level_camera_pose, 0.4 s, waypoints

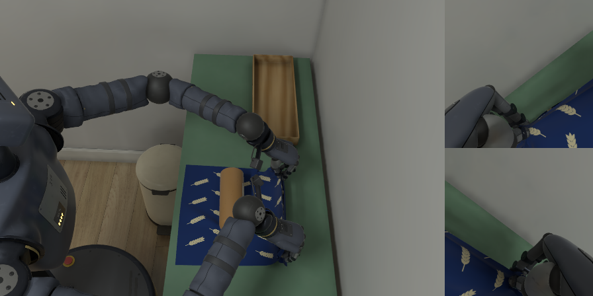R 175 1044 481, 1 100 -1, 100 -1 -6, 0, tips 15 41 125, 22 52 126, 5 52 126, -12 47 122, -28 49 109. L 186 1046 706, 1 100 0, -100 1 5, 0, tips 17 -41 124, 23 -52 126, 8 -47 126, -13 -47 122, -28 -49 110. Base. Camera 1107, 1 79 61, 100 -1 0
R544761370501600499600499494000t500500500i500500500m500500500r500500500l500500500 L546762426501600500400501505000t500500500i500500500m500500500r500500500l500500500 B500500500

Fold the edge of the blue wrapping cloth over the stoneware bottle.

R530748371509600499599491494000t505536481i496478490m500489494r500501500 L532749427509600500401509505000t502467482i496523489m497509495r500499500
